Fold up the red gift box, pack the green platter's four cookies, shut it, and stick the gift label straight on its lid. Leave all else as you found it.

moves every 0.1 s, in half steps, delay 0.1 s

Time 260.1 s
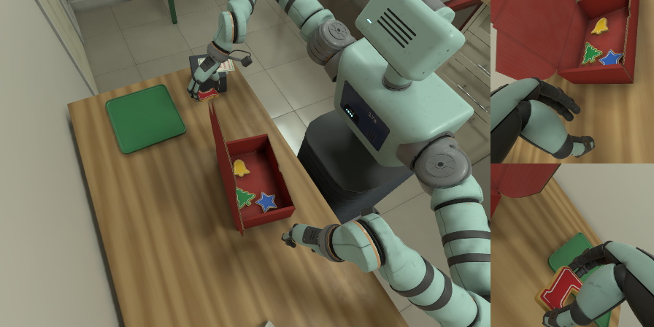C561 R481661399499600500419499442057t513503605i518573606m504573605e525612483 L539656285515599493589483458032t513484604i518438606m504439606e614635246

R582492427501466498500e463484463
R574494421500464497500
R566494415500462497500
R559496409498462499500
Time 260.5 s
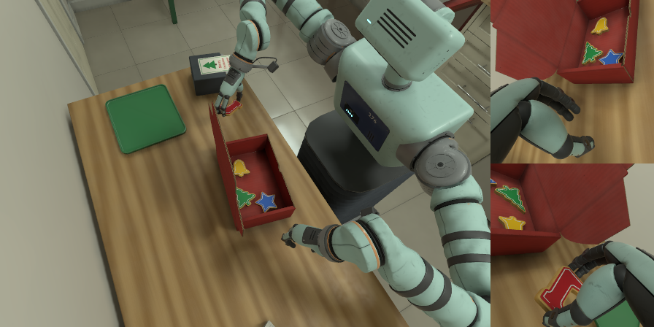C561 R499660384499600500436500423057t513503605i518573606m504573605e518609477 L539656285515599493589483458032t513484604i518438606m504439606e613635246

R551496405498460499500
R542496400498458499500
R538498399498456499500
R534498404498460499500e460502406
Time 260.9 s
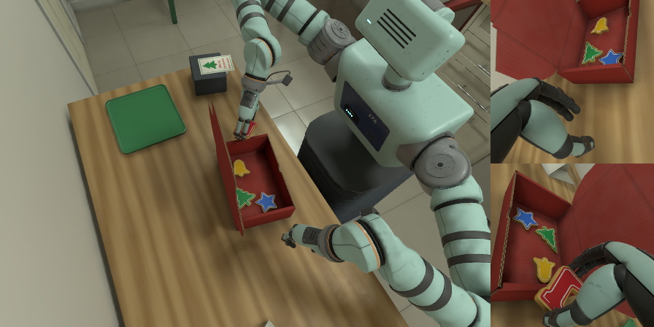C561 R509659364499600501462500407057t513503605i518573606m504573605e506607458 L539656285515599493589483458032t513484604i518438606m504439606e613634246

R530500416498464499500e472502410
R524506439497474500500e479514434
R515514463497484500500e483522461
R505510484e491516480
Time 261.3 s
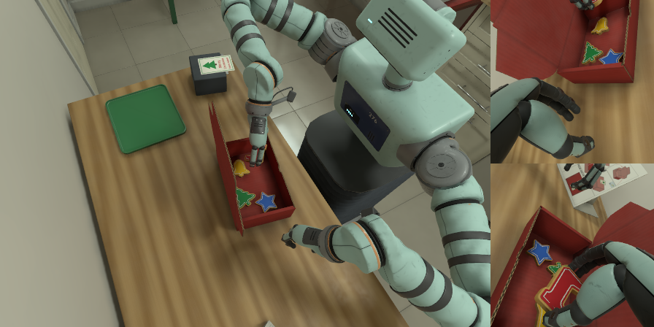C561 R516660346500600501487501401057t513503605i518573606m504573605e500607440 L539656285515599493589483458032t513484604i518438606m504439606e614634246

Re496508492
hold
hold
R503518503
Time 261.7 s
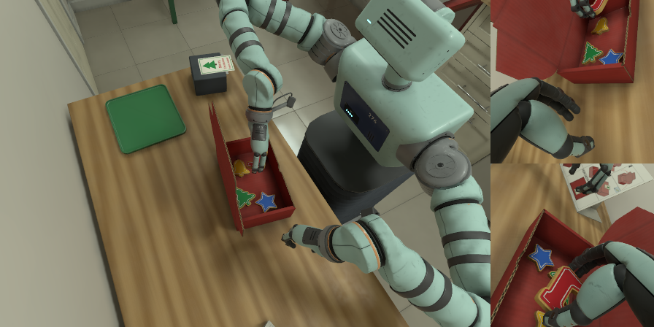C561 R516662343500600500490500400057t513503605i518573606m504573605e499609438 L539656285515599493589483458032t513484604i518438606m504439606e614634246

R502540501500498500500
R500556500
R500566503
R503564503
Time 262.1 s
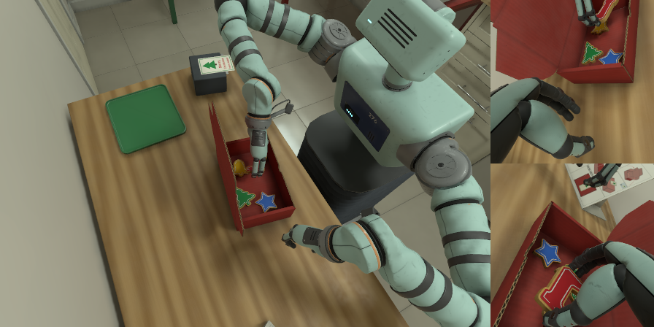C561 R516668343500600500491500400057t513503605i518573606m504573605e497614437 L539656285515599493589483458032t513484604i518438606m504439606e614634246

R503558503
R502542501
R502526501
hold
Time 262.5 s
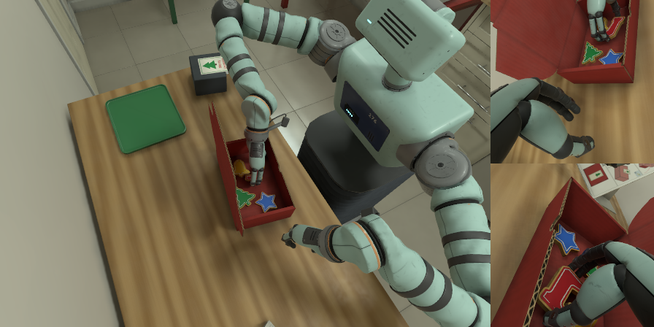C561 R516683343500600500491500400057t513503605i518573606m504573605e495622435 L539656285515599493589483458032t513484604i518438606m504439606e614634246

R502500504
hold
R502498501
Rt500509500i499494500m500497500
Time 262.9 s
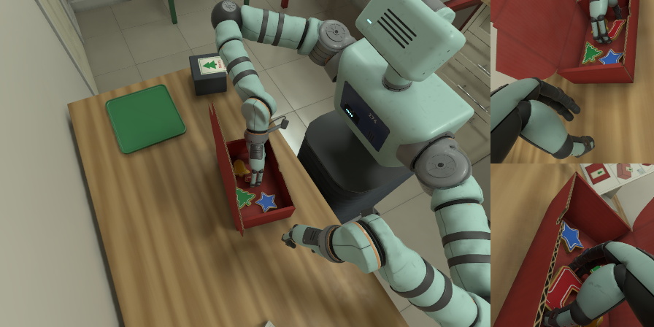C561 R516684343500600500491500400057t513503605i518573606m504573605e495623435 L539656285515599493589483458032t513484604i518438606m504439606e614634246

Rt500503500i500498500m500499500
Rt500499500i500501500m500501500
Rt500499500i500502500
Rt500498500i500502500m500502500
Rt500498500i500502500m500503500
Rt500495500i500506500m500507500
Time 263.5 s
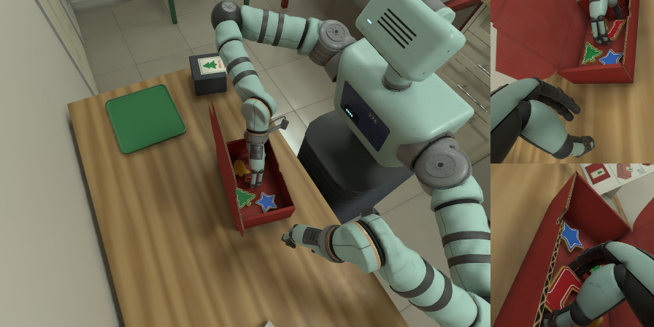C561 R516684343500600500491500400062t513500604i518575606m504574605e495623435 L539656285515599493589483458032t513484604i518438606m504439606e614634246

Ri500506500m500507500
Rt500498500i500505500
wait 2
R502496501
hold
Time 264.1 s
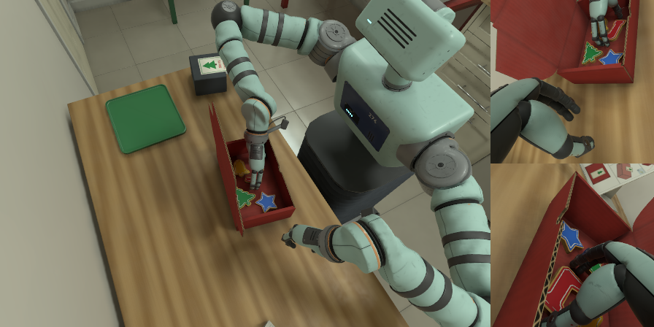C561 R516684343500600500491500400072t513497604i518582606m503582605e495623435 L539656285515599493589483458032t513484604i518438606m504439606e614634246

R500492503
R500486503
R503470503
R506450502
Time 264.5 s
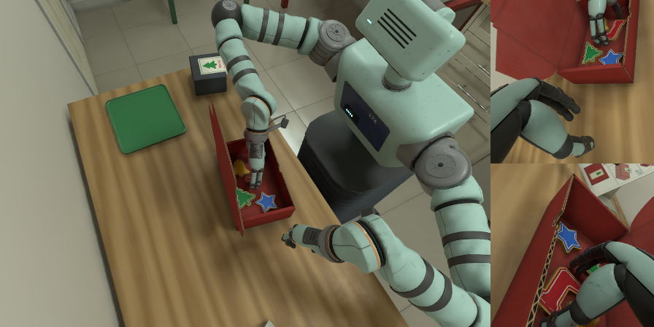C561 R516683344500600500491500400072t513497605i518582606m503582605e495623435 L539656285515599493589483458032t513484604i518438606m504439606e614634246

R510424503e512448507
R512406504
R513404506
R513416506
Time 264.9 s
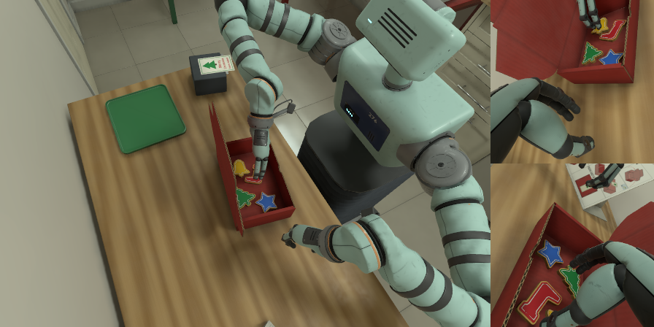C561 R518666344499600500491500400072t513497605i518582606m503582605e498612437 L539656285515599493589483458032t513484604i518438606m504439606e614634246

R507448503
hold
R502496501
R502498501
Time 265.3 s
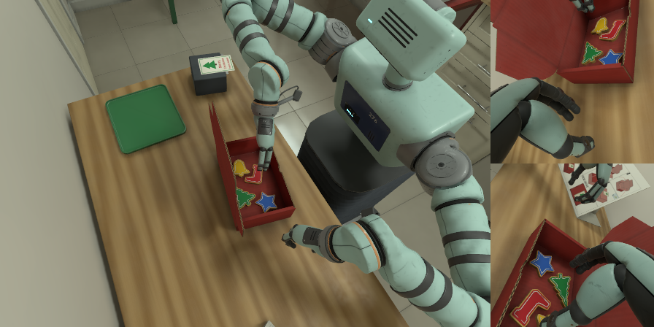C561 R519657344500600500491500400072t513497605i518582606m503582605e500606438 L539656285515599493589483458032t513484604i518438606m504439606e614634246

hold
R503488503 L503488503e502488501
R503476503499500502500e504488501 L505474504e506468505
R505462504e506480502 L505460504499500502500e508452506
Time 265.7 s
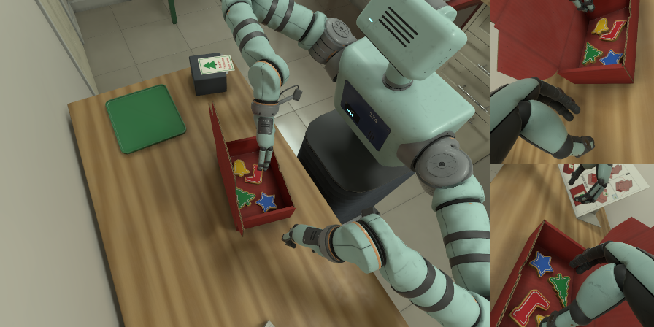C561 R519655344500600500491500400072t513497605i518582606m503582605e501605438 L539655285515599493589483458032t513484604i518438606m504439606e614633246

R505454504e509474502 L505452504e507448508
R503448503e509470502 L503446503e504446508
R500450503e512466502 L502450501e502450510
R500456503e510468500 L502456501e502456510
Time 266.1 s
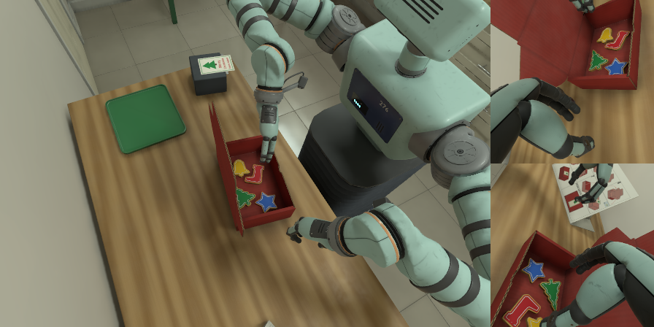C561 R520645345499600500491499400072t513497605i518582606m503582605e503599439 L540644285515599492589484458032t513484604i518438606m504439606e616621248

R502458501e510464500 L500456503e502454510
R502456501e511462499 L500454503e502454510
R500456503e510464500 L502456501e504454508
R500458503e510466500 L500458503e504456508
